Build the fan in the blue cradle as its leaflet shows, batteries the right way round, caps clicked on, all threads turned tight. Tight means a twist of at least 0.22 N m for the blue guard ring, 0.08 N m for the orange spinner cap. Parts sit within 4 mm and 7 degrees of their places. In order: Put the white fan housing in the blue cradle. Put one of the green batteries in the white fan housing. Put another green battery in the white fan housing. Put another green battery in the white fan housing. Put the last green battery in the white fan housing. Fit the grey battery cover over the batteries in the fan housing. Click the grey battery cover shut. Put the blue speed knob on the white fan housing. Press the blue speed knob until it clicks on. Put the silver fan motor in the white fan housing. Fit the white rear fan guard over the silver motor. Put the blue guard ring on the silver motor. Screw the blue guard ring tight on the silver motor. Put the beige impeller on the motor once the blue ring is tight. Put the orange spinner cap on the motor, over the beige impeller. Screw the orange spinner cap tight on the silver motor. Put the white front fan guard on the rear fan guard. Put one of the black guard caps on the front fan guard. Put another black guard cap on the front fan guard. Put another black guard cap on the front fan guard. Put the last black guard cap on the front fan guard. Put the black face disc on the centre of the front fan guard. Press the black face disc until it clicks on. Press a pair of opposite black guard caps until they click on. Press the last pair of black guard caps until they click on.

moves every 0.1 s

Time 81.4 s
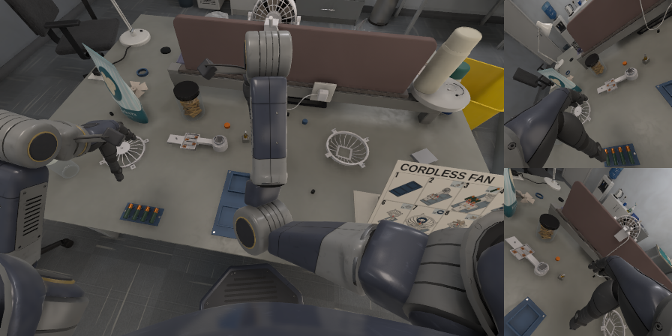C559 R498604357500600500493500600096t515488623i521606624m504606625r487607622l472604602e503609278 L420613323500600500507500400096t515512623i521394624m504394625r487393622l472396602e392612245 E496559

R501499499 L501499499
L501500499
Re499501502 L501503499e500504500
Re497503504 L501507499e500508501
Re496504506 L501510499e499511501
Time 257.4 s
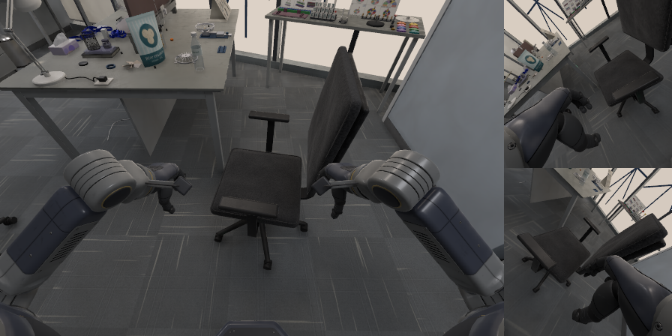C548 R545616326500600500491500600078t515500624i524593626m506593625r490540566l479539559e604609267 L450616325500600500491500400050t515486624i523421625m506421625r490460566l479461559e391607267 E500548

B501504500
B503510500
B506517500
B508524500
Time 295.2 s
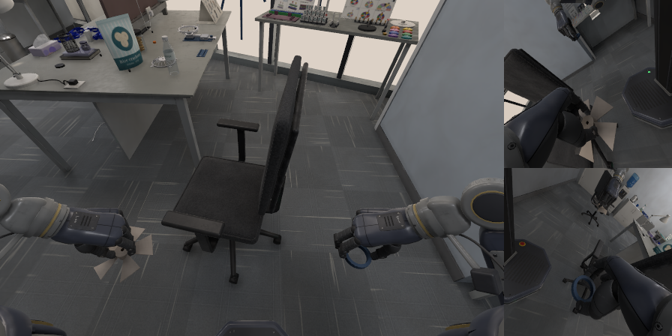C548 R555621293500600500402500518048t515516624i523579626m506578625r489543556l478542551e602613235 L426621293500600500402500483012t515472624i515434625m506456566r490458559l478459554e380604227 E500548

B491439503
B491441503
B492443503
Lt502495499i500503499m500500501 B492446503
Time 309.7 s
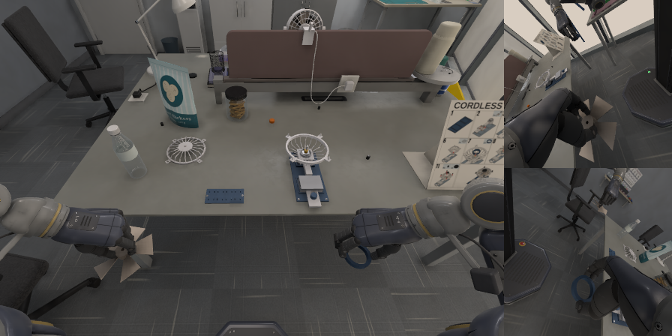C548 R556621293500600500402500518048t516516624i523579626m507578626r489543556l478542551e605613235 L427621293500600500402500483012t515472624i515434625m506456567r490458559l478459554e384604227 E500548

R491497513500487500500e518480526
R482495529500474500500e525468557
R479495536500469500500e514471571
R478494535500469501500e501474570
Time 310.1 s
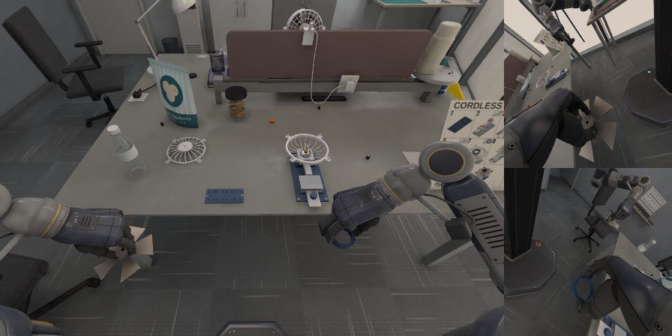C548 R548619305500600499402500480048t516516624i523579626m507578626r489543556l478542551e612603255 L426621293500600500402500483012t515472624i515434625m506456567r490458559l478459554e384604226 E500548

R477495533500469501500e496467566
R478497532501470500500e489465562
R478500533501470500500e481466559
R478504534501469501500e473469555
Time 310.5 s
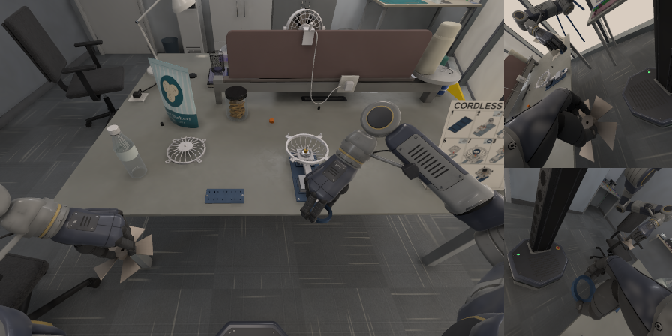C548 R540618318500600499418499443048t516516624i523579626m507578626r489543556l478542551e607589283 L427621293500600500402500483012t515472624i515434625m506456567r490458559l478459554e384604226 E500548

R479506534501469501500e467468551
R479507533501470500500e460467548
R479509533501470500500e453471543
R479511533501470501500e447472538
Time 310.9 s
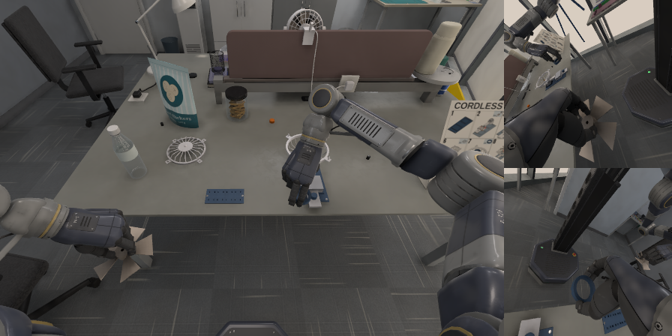C548 R529622335499600499457499410048t516516624i523579626m507578626r489543556l478542551e590575303 L427621293500600500402500483012t515472624i515434625m506456567r490458559l478459554e384604226 E500548

R482511529501474500500e448481529
R486509523501479500500e454491520
R491507516501485500500 Lt501496500i500505499
R494504510501490500500
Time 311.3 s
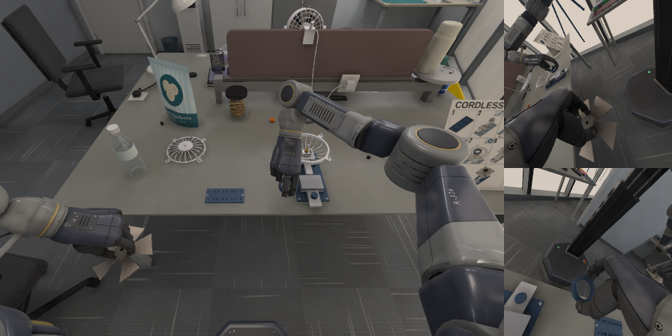C548 R523626345499600499485499401048t516516624i523579626m507578626r489543556l478542551e571569313 L427621293500600500402500483012t515472624i515434625m506456567r490458559l478459554e384604226 E500548

R498501504501495500500
hold
hold
hold
R501500499t500519497i500491499m499490497
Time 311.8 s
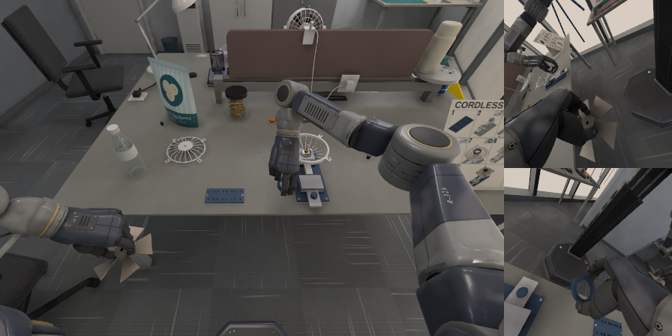C548 R523626346499600499488499401048t516516624i523579626m507578626r489543556l478542551e568569314 L427621293500600500402500483012t515472624i515434625m506456567r490458559l478459554e384604226 E500548

hold
hold
R502500498
hold
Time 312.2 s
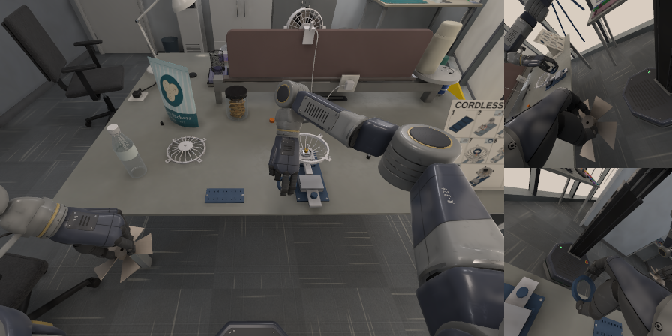C548 R523626346499600499487499401048t515516624i524579626m506578625r489543556l478542551e568569314 L427621293500600500402500483012t515472624i515434625m506456567r490458559l478459554e384604226 E500548

R501500499
hold
hold
B506497500
B517491501
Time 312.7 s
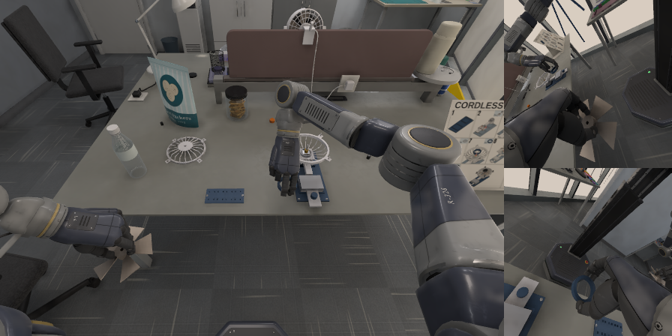C548 R523626346500600500487500401048t515516624i524579626m506578625r489543556l478542551e569569314 L427621293500600500402500483012t515472624i515434625m506456567r490458559l478459554e385604227 E500548

B528484501
B538479501
B546475501
B551472502
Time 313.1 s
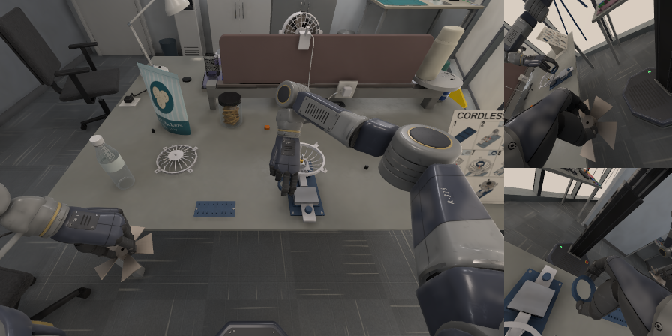C548 R523626346499600500487500401048t515516624i524579626m506578625r489543556l478542551e568569314 L427621293500600500402500483012t515472624i515434625m506456567r490458559l478459554e384604227 E500548

B553471502
B552471502
B549473502
B544476501
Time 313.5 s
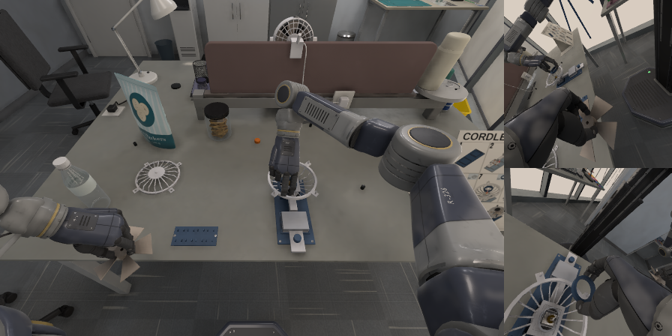C548 R523626345499600499487499401048t515516624i524579626m506578625r489543556l478542551e568569313 L426621293500600500402500483012t515472624i515434625m506456567r490458559l478459554e384604226 E500548

B536481501
B526486501
B514492501
hold
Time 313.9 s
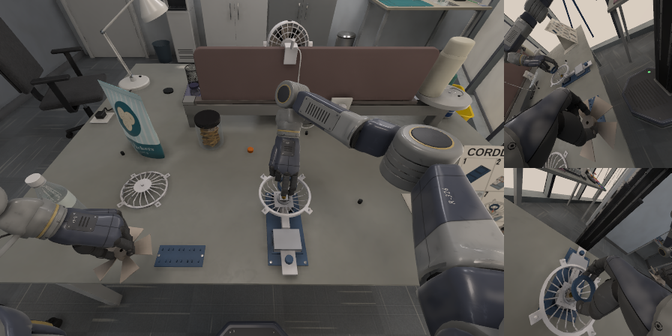C548 R523626345499600499487499401048t515516624i524579626m506578625r489543556l478542551e568569312 L426620292499600499402499483012t515472624i515434625m506456567r490458559l478459554e384604225 E500548

hold
hold
Lt499496499
hold
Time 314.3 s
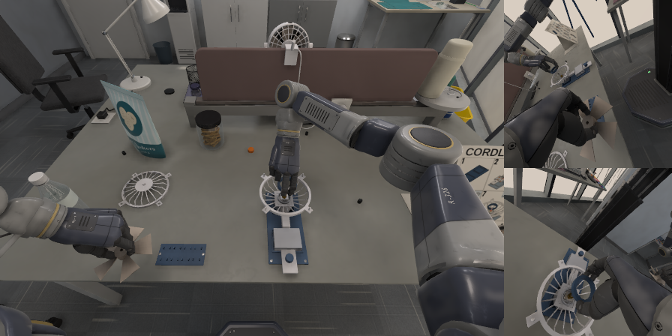C548 R523626346499600500487500401048t515516624i524579626m506578625r489543556l478542551e568569314 L427621293500600500402500483012t515472624i515434625m506456567r490458559l478459554e385604227 E500548

hold
hold
hold
hold
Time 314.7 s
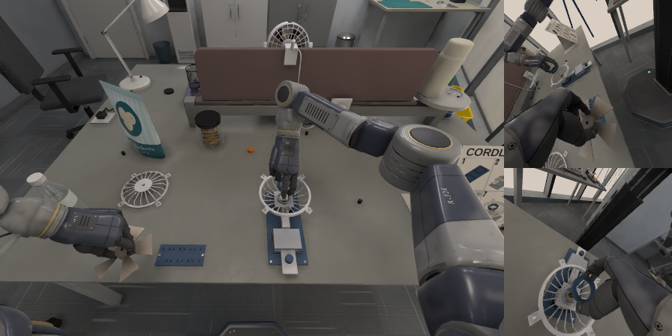C548 R523626345499600499487499401048t515516624i524579626m506578625r489543556l478542551e568569314 L427621293500600500402500483012t514472624i515434625m506456567r490458559l478459554e384604226 E500548

hold
R500514500
R499527501501500499500i498491499m501490498
R499528500
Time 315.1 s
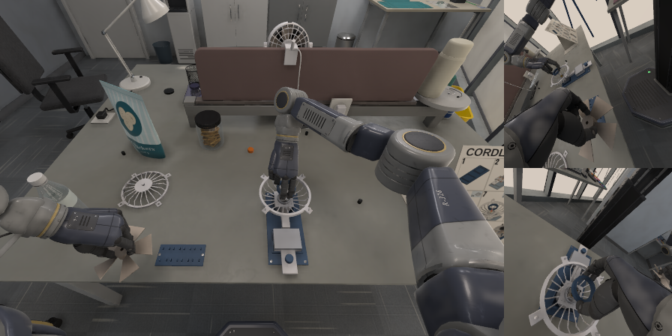C548 R522632346500600500487500401048t515516624i524579626m506578625r489543556l478542551e567572314 L427621293500600500402500483012t514472624i515434625m506456567r490458559l478459554e384604226 E500548

R500522500
R501515499
R501510499
R501504499
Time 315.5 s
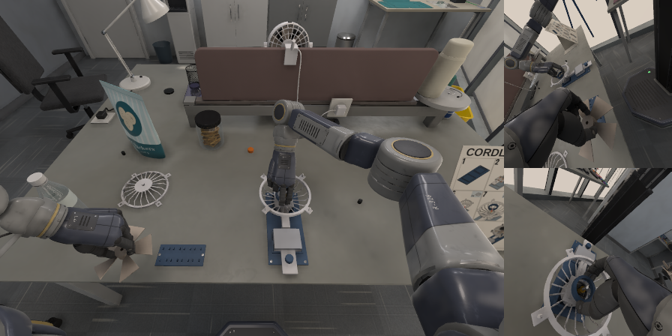C548 R522640346500600500487500401048t515515624i523579626m507578625r489543556l478542551e565576313 L427621293500600500402500483012t514472624i515434625m506456567r490458559l478459554e384604226 E500548

hold
hold
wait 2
Lt501496499i501504500
R501500499
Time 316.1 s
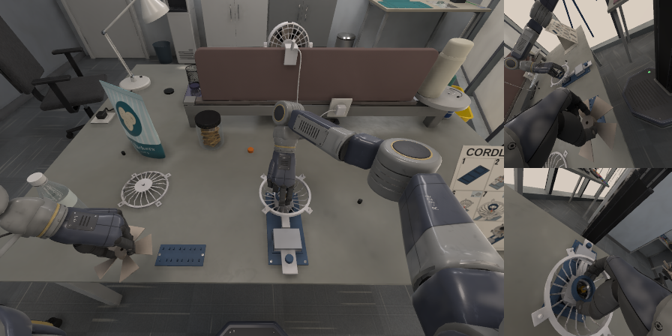C548 R522640346500600500487500401048t515515624i523579626m507578625r489543556l478542551e565576313 L427621293500600500402500483012t514472624i515434625m506456567r490458559l478459554e384604226 E500548

R501502499
R501504499
R501504499
R501504499
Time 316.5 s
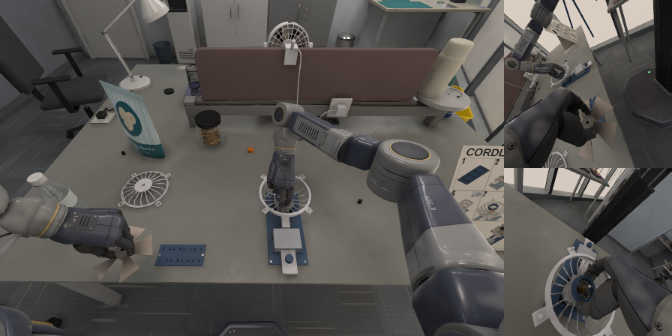C548 R522641346500600500487500401048t515515624i523579626m507578625r489543556l478542551e565577313 L427621293500600500402500483012t515472624i515434626m506456567r490458559l478459554e384604226 E500548

R501503499
R501503499
R501502499
R501501499
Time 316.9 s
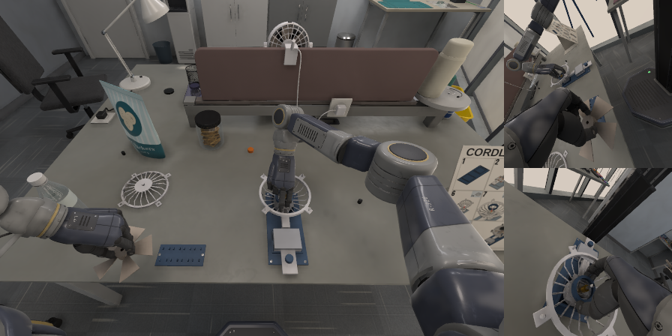C548 R523643346500600500487500401048t515515624i523579626m507578625r489543556l478542551e565578313 L427621293500600500402500483012t515472624i515434626m506456567r490458559l478459554e384604226 E500548

hold
hold
R501501499500512500500e507500499
R501502499500527500500t502520496
R501502499500540501500
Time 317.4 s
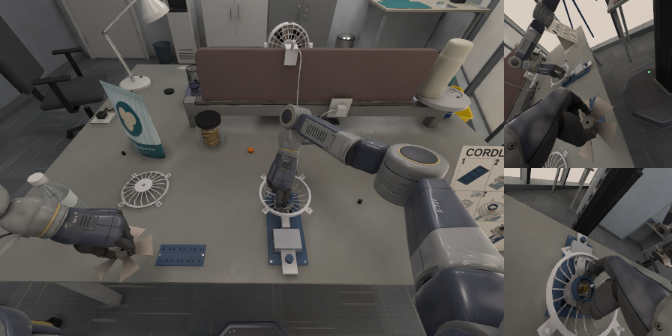C548 R523643346501600500462500408048t515515624i523579626m507578625r489543556l478542551e569578312 L427621293500600500402500483012t515472624i515434626m506456567r490458559l478459554e385604226 E500548

R501502499500549501500e546513481
R501502499500554500500
R501502498500555500500t501522496i499490499m500490497e551511469
R501502498500555501500
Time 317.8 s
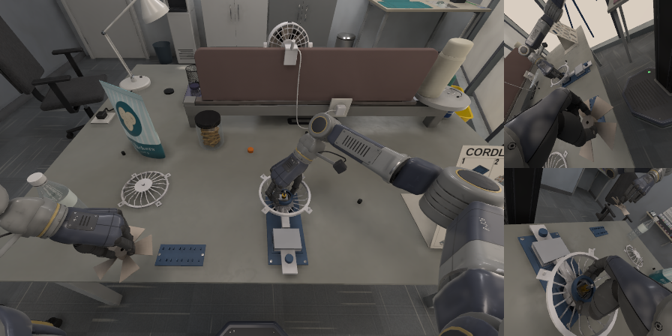C548 R523643346501600500407501462048t515515624i523579626m507578625r489543556l478542551e589583302 L427621293500600500402500483012t515472624i515434626m506456567r490458559l478459554e384604226 E500548

R500502498500554501500t502522496e542505465
R500501498501550501500m500489498
R500501499501545500500
R500502499500542500500e517486487
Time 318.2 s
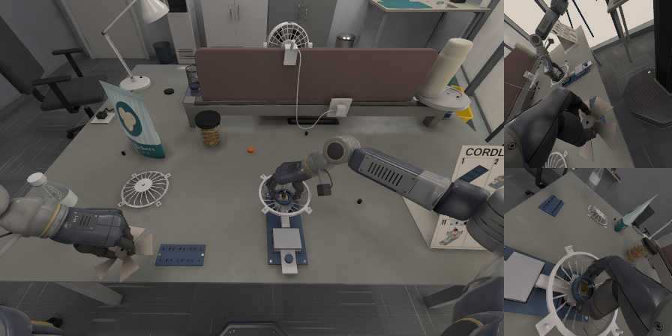C548 R523643347501600500406501533048t515515624i524579626m507578625r489543556l478542551e604583290 L427621293500600500402500483012t515472624i515434626m506456567r490458559l478459554e384604227 E500548

R499502498500539501500e511487492
R499502498500536501500e505505492 Lt502496499
R499502498500535500500e500519493
R499502498500537500500
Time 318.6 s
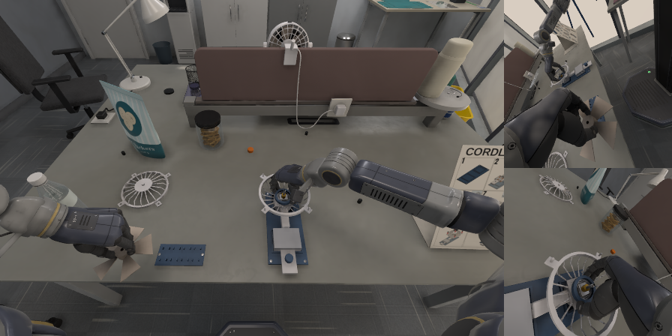C548 R523643346500600500436500577048t514515624i524579626m507578625r489543556l478542551e607583286 L426620293500600500402500483012t516472624i515434626m506456567r490458559l478459554e384604227 E500548

R499502498500539500500t503521496i499491499m500490498
R499501499500543500500
R499501499500549500500e470526516
R499501499501554500500
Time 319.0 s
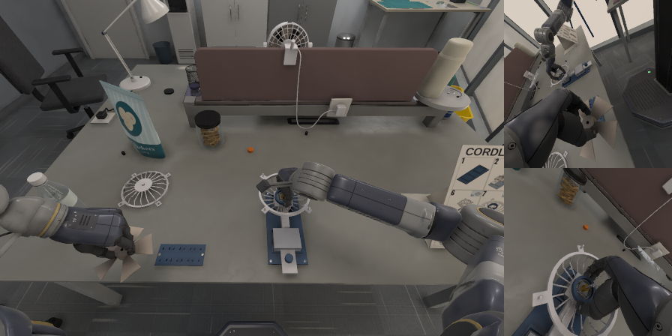C548 R523643346500600499488501599048t514515624i524579626m507578625r489543556l478542551e599594289 L426620293500600500402500483012t516472624i515434626m506456567r490458559l478459554e384604227 E500548

R499501500501555499500e452521526
R499501500500555499500
R499501500500555500500e446513522
R499501499500549500500
